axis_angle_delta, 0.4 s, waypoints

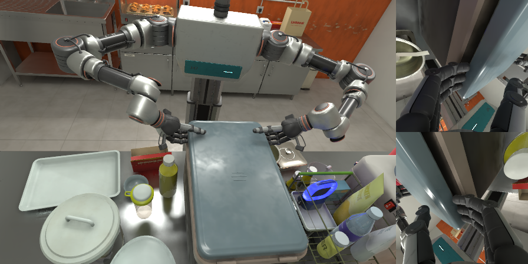R 456 -92 346, -29 64 -71, -16 -77 -62, 57, tips 0 -76 145, 23 -7 135, 0 -1 138, -23 4 141. L 418 231 347, -13 -68 -72, 34 -71 61, 80, tips 0 98 131, 23 5 136, 0 0 138, -23 -4 142. Base. Camera 1076 -89 965, -72 5 -69, -4 99 11

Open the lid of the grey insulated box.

right position: 0.0 1.1 0.4; rotation: 0.08 0.99 -0.10 7.4; gripper: 4.3; thumb: 0.0 0.1 0.0; index: 0.0 1.4 0.8; middle: 0.0 -0.4 0.0; ring: 0.0 -1.1 -0.2
left position: 0.3 -1.0 0.4; rotation: -0.37 0.93 0.09 7.3; gripper: 6.5; thumb: 0.0 0.0 -0.1; index: 0.0 -0.5 0.5; middle: 0.0 0.9 0.1; ring: 0.0 1.2 -0.5
base: 0.0 0.0 0.0
